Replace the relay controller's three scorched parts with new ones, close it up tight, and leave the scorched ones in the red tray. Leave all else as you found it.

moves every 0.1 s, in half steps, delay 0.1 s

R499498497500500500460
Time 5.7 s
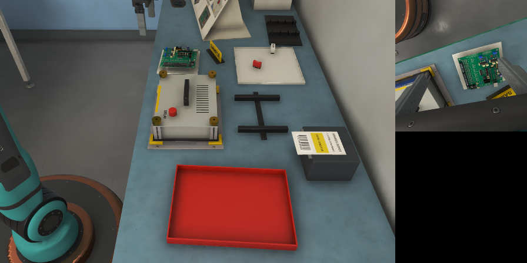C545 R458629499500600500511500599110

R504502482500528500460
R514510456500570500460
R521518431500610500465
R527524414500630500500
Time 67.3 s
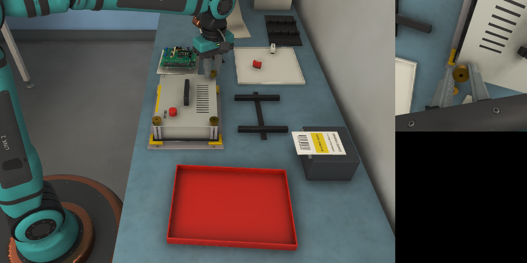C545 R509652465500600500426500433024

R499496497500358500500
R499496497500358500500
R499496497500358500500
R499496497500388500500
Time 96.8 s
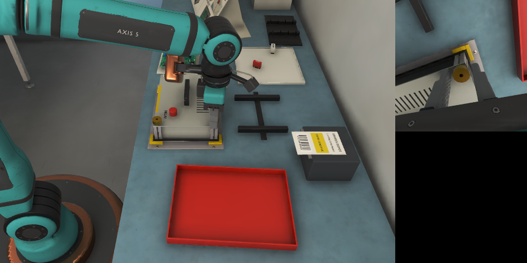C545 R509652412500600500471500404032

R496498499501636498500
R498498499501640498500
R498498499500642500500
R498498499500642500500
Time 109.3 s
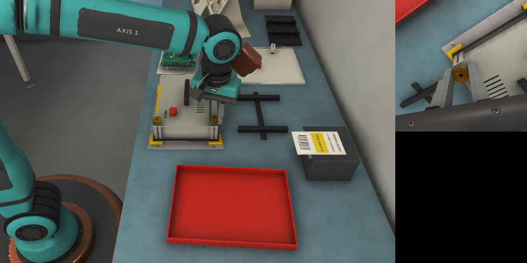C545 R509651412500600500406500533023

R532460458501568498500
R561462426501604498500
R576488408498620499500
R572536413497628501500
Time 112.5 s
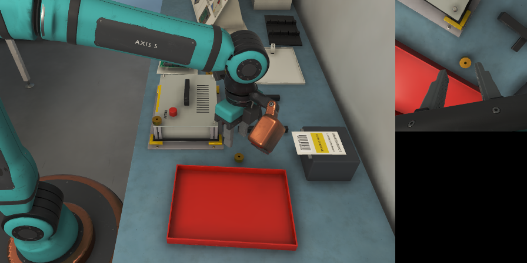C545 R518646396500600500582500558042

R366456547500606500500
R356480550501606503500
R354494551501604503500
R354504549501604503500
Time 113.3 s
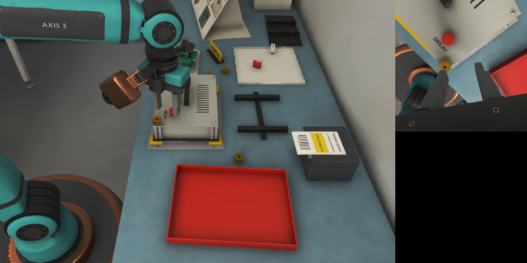C545 R477641411500600500586500450042

R478564509501554503500
R490540503501528503500
hold
hold
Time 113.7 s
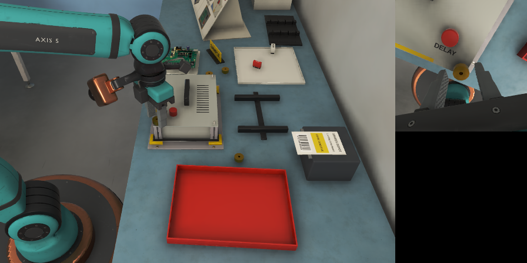C545 R471652413500600500560500420042

R498500499500500500500
hold
hold
R498498499500500500460
R498498499500500500460
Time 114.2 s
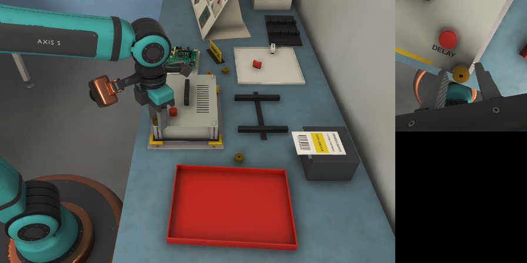C545 R471653413500600500560500420041

R498498499500500500469
hold
R498498499500480500500
R498498499500446500500
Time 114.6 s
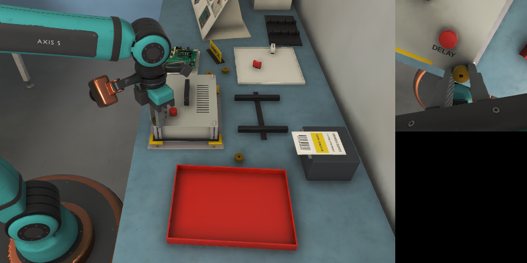C545 R471653413499600500560500420023

R498498499500408500500
R498498499501380498500
R498498499501368498500
R498498499501362498500
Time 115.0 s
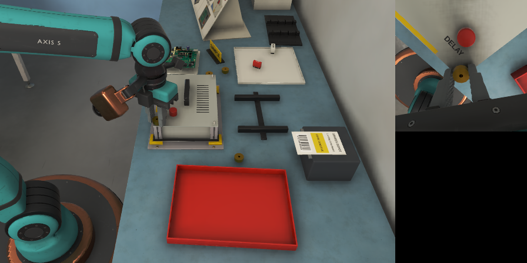C545 R471653413500600500595500468023

R498498499500360500500
R498498499500358500500
R498498499500358500500
R498498499501358498500
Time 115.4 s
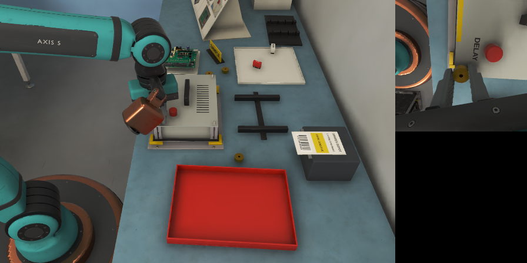C545 R471653413499600500588500547023

R498498499501360498500
R498498499501360498500
R498498499501360498500
R498498499501358498500
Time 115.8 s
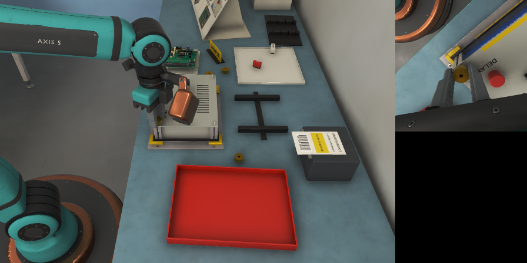C545 R471653413500600500527500596023

R498498499501358498500
R498498499500358500500
R498498499502360501500
R498498499502360501500
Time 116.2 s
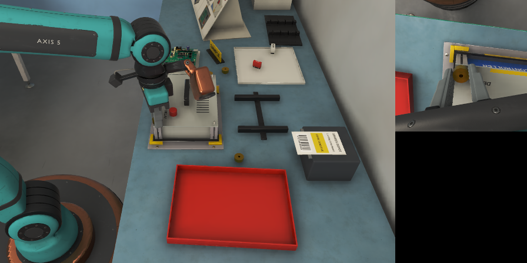C545 R471653413500600499448500586023

R498498499502360501500
R498498499502358501500
R498496499502358501500
R498496499500358500500
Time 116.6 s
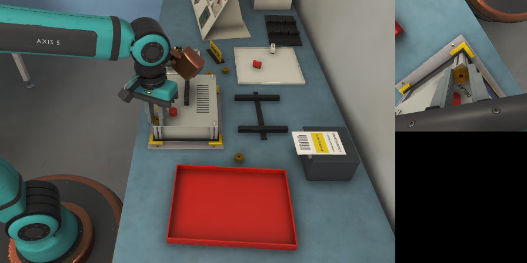C545 R471653413500600500402500521023

R498496499500360500500
R498496499500360500500
R498496499500360500500
R498496499500358500500
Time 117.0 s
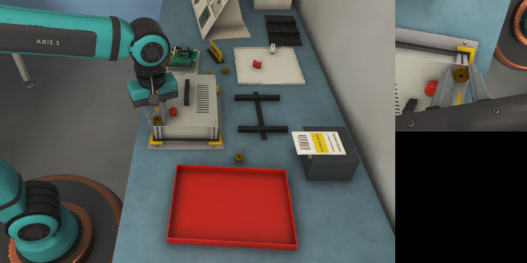C545 R471653413500600500417500444023

R498496499500358500500
R498496499500358500500
R498496499500370500500
R498496499500408500500
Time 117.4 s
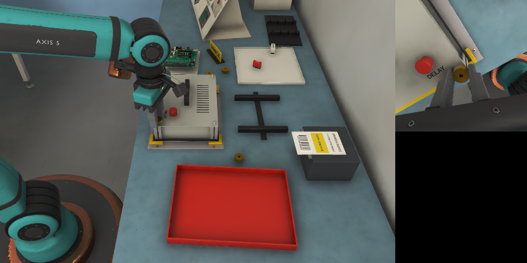C545 R471653413500600500474500403023

hold
hold
hold
hold
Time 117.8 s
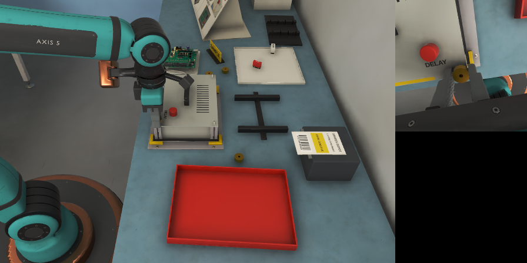C545 R471653413500600500504500400023

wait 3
R499496502
hold
hold
R500496500500536500510
R500496500500572500509
R498496499500610500500
R497498501500628500500
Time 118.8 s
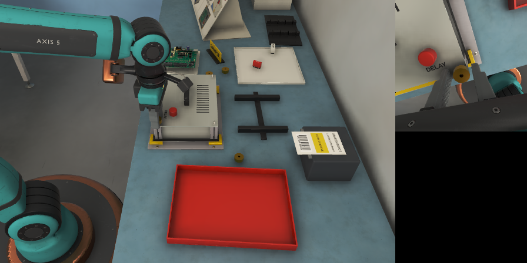C545 R471652413500600500472500404033

R497498501500638500500
R498498499500640500500
R498498499500642500500
R498498499500640500500
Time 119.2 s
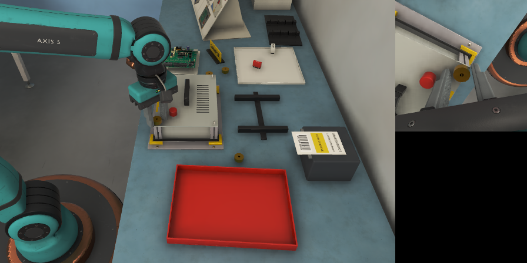C545 R471652413500600500412500452032

R498498499500642500500
R498498499500640500500
R498498499500642500500
R497498501501640498500
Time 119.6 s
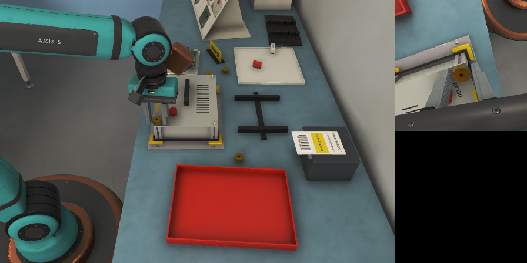C545 R471652413499600500402499521032

R497498501499640497500
R497498501498640499500
R498498499500642500500
R498498499500642500500
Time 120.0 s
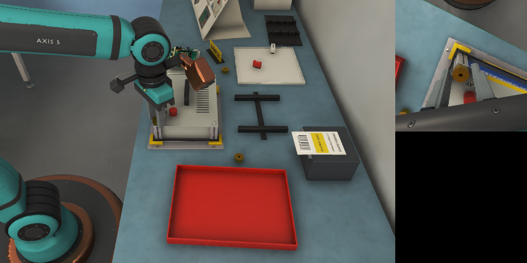C545 R471652413500600500457500590032

R498498499500642500500
R498498499498640499500
R498500499498640499500
R498498499498640499500
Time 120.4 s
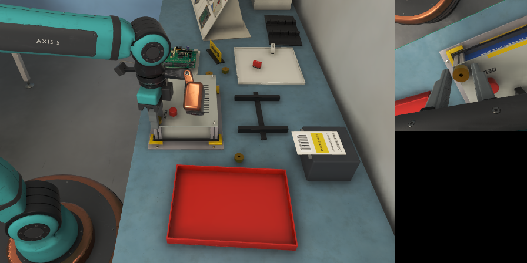C545 R471652413500600500536500593032

R497498501500642500500
R499498502500642500500
R499498502500642500500
R500498500499640502500
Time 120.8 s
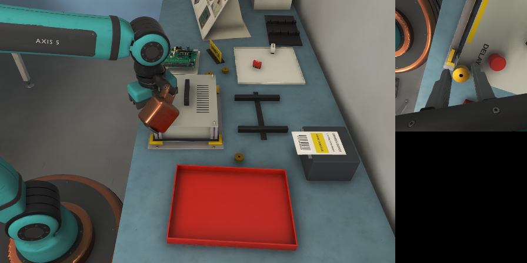C545 R471652413500600500588500547032

R498498499499640502500
R498498499500640500500
R498498499500640500500
R498498499500640500500
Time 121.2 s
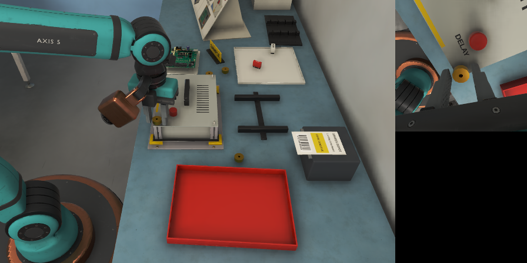C545 R471652413500600500595500468032

R498498499502614501500
R498500499502570501500
hold
R497498501500506500500
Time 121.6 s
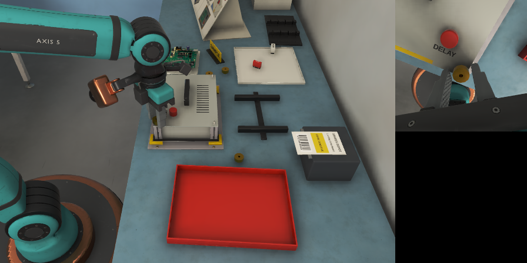C545 R471652413500600500560500420032

hold
hold
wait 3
R498500499
hold
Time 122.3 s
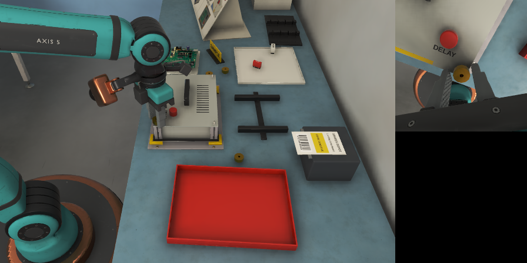C545 R471652413500600500560500420032

hold
hold
R498498499500464500468
R498498499500428500500
R498498499500390500500
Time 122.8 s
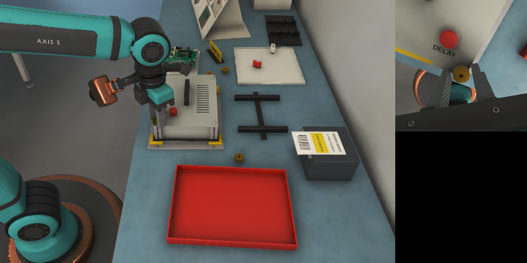C545 R471653413500600500566500425023

R498498499500372500500
R498498499500362500500
R498498499500360500500
R500498500500360500500
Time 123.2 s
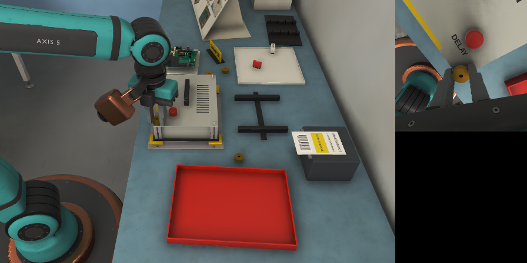C545 R471653413500600500598500478023

R500498500500360500500
R500498500500358500500
R500498500500358500500
R500498500500358500500
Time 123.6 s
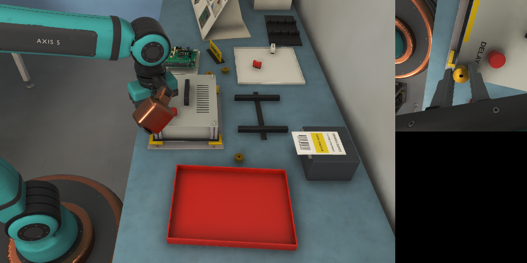C545 R471653413500600500577500564023

R500498500500360500500
R500498500500360500500
R500498500500360500500
R500498500500358500500
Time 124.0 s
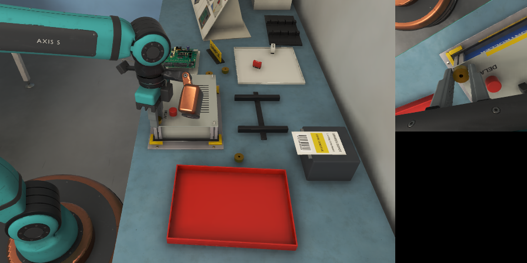C545 R471652413500600500507500600023

R500498500500358500500
R500498500501358498500
R500498500500358500500
R500498500500360500500
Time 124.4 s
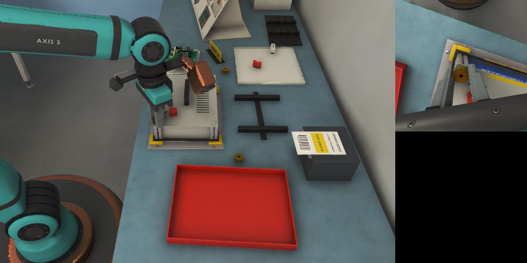C545 R471652413500600500432500574023

R499498502502360501500
R499498502502360501500
R499498502502358501500
R499498502502358501500
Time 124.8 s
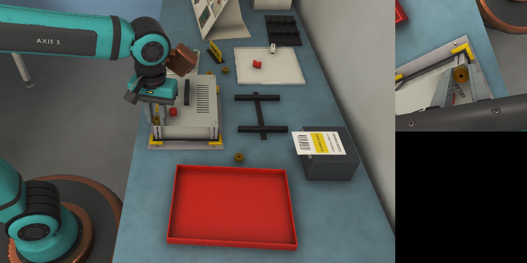C545 R471652413500600500401500512023

R499498502502358501500
R499498502500360500500
R499498502500360500500
R497498501500360500500
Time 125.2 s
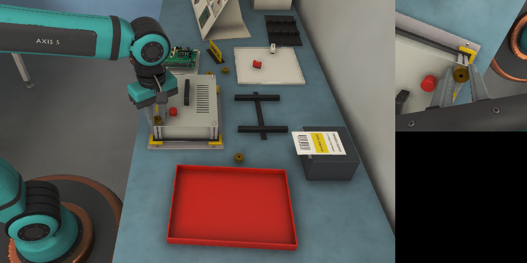C545 R471652413500600500430500429023

R497498501500358500500
R497498501500386500500
R497498501500430500500
hold
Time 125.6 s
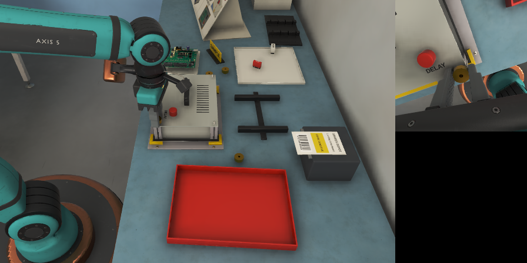C545 R471652413500600500491500400023

hold
hold
R498498499500506500510
R498498499500536500509
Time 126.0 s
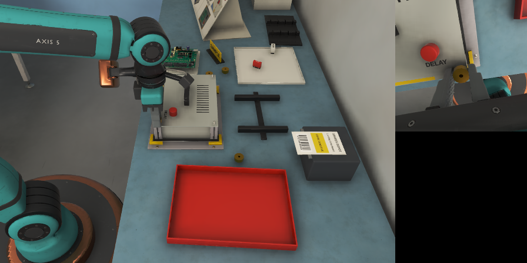C545 R471652413500600500504500400025

R498498499500572500500
R500498500500608500500
R499498502500628500500
R497498501500638500500
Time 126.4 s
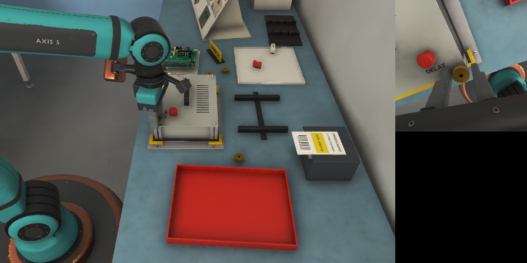C545 R471652413500600500473500404032

R497498501500640500500
R498498499500642500500
R498498499501640498500
R498498499501642498500
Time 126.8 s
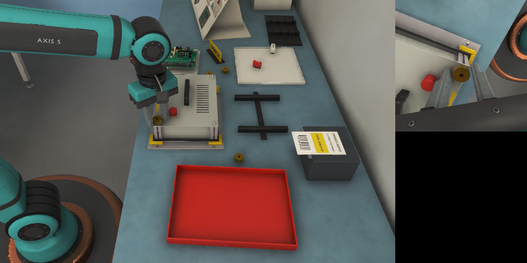C545 R471652413500600499412499452032

R498498499501640498500
R498498499500642500500
R498498499500640500500
R497498501500640500500
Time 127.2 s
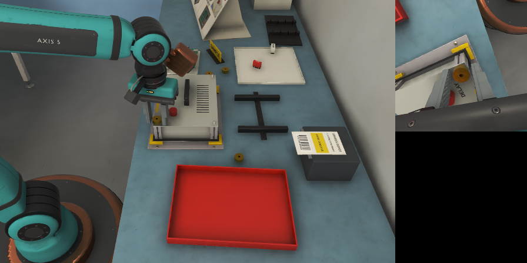C545 R471652413500600500405500531032

R497498501501640498500
R497498501499642497500
R498498499498642499500
R498498499498642499500
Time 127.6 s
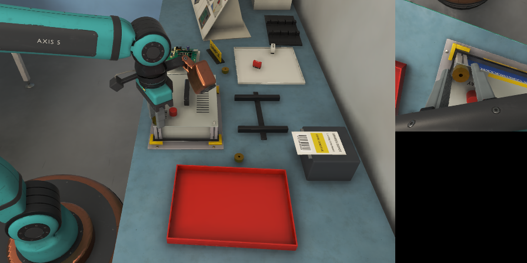C545 R471652413500600500457500590032

R498498499500640500500
R498498499500640500500
R498498499500640500500
R500498500500642500500
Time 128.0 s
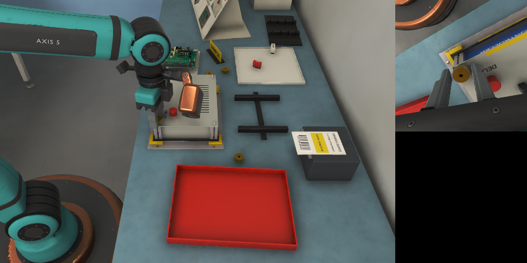C545 R471652413500600500545500589032

R499498502500642500500
R497498501500642500500
R497498501499640502500
R498498499499640502500
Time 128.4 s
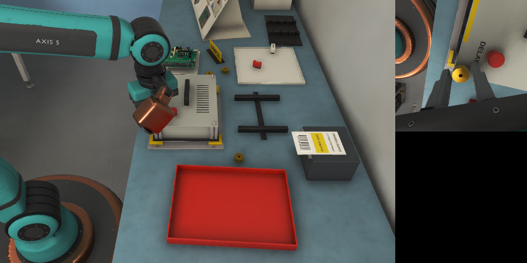C545 R471652413501600500593499538032

R500498500499640502500
R498498499500640500500
R498498499500640500500
R498498499500614500500
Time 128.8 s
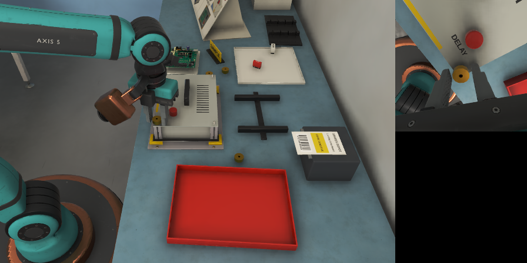C545 R471652413500600500591500459032

R498498499500570500500
hold
hold
hold
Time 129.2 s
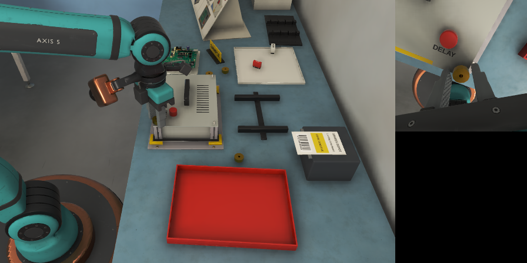C545 R471652413500600500560499420032

R498498499502494501468
R498498499502464501500
R498498499500428500500
R498498499500392500500
